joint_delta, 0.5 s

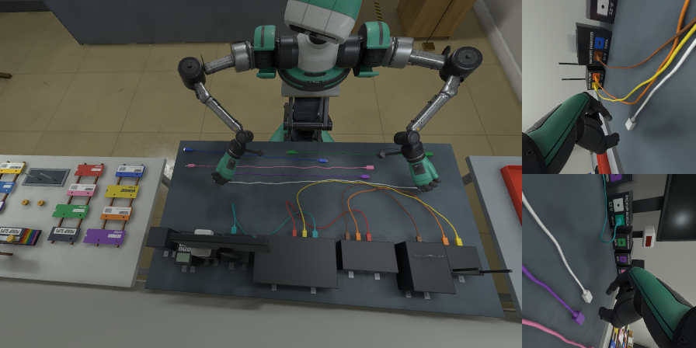R joints 116 69 -118 119 31 -83 45, 535 -390 57, 0 -70 -71, 100 0 0, 14, tips 15 26 125, 15 68 125, 7 43 74, -10 40 66, -21 39 60. L joints 114 77 -115 118 29 -77 40, 533 434 56, 1 69 -72, -100 1 -1, 14, tips 15 -26 124, 15 -67 126, 6 -43 74, -10 -41 66, -21 -39 59. Torso joints 169. Base. Camera 912 -106 939, -41 -11 -91, -7 99 -8

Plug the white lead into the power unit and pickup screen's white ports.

R470470463478464522558499t500500500i500500500m500500500r500500500l501500499 L495476437484462525563499t500499500i500500500m500500500r500500500l501501499 T499 B500500500
